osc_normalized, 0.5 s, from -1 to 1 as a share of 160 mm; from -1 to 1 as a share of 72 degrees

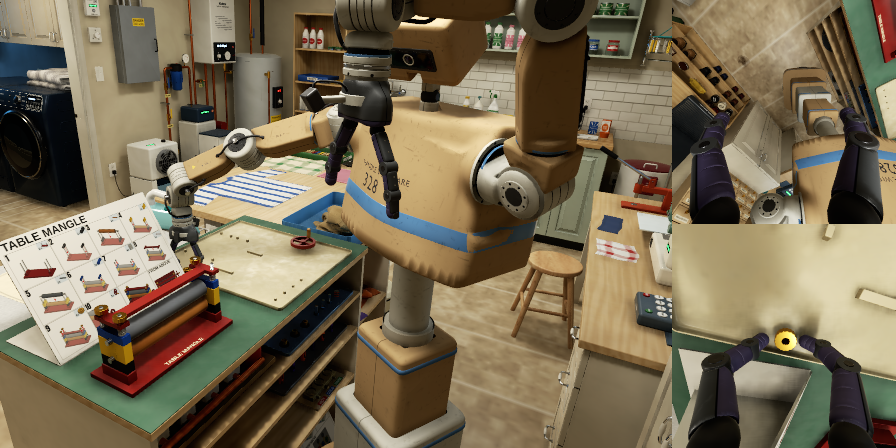R 376 -609 22, 0 0 -100, -68 73 0, 34, tips 0 -26 146, 0 25 146. L 340 230 521, 0 0 -100, 0 -100 0, 126, tips 0 75 146, 0 -74 147. Base. Camera 704 741 725, -50 -78 -38, -85 53 4

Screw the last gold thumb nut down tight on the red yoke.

[-0.011, 0.000, 0.003, -0.006, 0.002, 0.000, 0.90, 0.000, 0.065, -0.025, 0.000, -0.093, -0.030, 0.000, 0.000, 0.000, 0.000, 0.000, 0.000, -1.00, 0.000, 0.000, 0.000, 0.000, 0.000, 0.000, 0.000, 0.000, 0.000]
